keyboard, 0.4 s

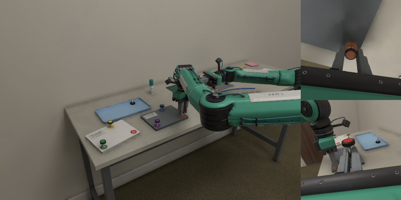R 237 444 1069, -93 1 -37, -37 0 93, 5. L 149 552 936, 0 100 0, 75 0 66, 25. Camera 590, -1 46 89, 100 3 0

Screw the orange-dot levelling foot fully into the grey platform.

R> x1 L> e3 x2
